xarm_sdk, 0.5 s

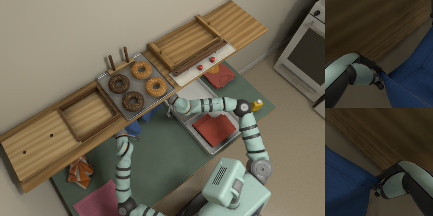R 754 -59 359, 83 22 -51, 49 13 86, 0, tips 12 42 101, 19 48 106, 4 32 99. L 753 152 358, 80 -32 -51, -47 19 -86, 0, tips 11 -47 102, 19 -49 106, 4 -30 100. Base. Camera 187 306 1473, 36 -27 -89, -62 -79 -1
right.set_servo_cartesian([754.0, -59.1, 358.7, 120.5, -0.1, 104.8])
right.set_gripper_position(0)
right.move_thumb(12.2, 42.3, 100.6)
right.move_index(19.3, 48.0, 106.3)
right.move_middle(4.2, 31.9, 99.0)
left.set_servo_cartesian([753.3, 152.2, 357.7, -120.7, 0.3, -111.9])
left.set_gripper_position(0)
left.move_thumb(10.5, -47.3, 101.5)
left.move_index(19.5, -49.3, 105.6)
left.move_middle(4.4, -29.7, 100.2)
base.move(0.0, 0.0, 0.0)

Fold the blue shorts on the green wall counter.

right.set_servo_cartesian([782.3, -59.2, 361.1, 120.2, -0.2, 104.7])
right.move_thumb(17.7, 66.6, 84.4)
right.move_index(15.1, 20.5, 91.1)
right.move_middle(4.0, 31.8, 99.3)
left.set_servo_cartesian([781.8, 153.2, 360.5, -120.4, 0.2, -111.7])
left.move_thumb(17.8, -75.2, 82.0)
left.move_index(15.9, -24.3, 92.5)
left.move_middle(4.7, -26.6, 98.1)
base.move(0.3, 0.0, 0.0)
